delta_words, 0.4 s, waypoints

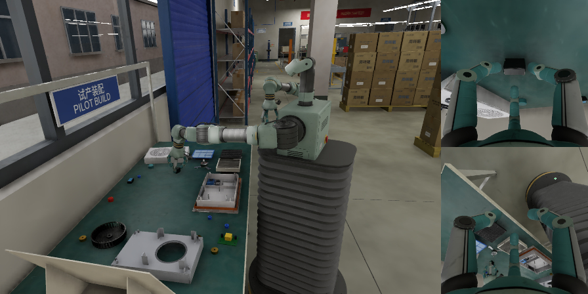R 289 498 1668, 0 100 0, 15 0 -99, 53, tips 0 -34 147, 30 17 147, -30 17 147. L -288 695 1469, -21 96 17, -4 17 -99, 52, tips 0 34 146, 29 -17 146, -30 -17 146. Base. Camera 1545, -1 36 93, 100 3 0

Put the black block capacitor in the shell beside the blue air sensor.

R right 0 tipaway 0t500500500i500501501m500501501 L down 4 tipaway 0 close 8t500496500i496502500m504502500 B500500500
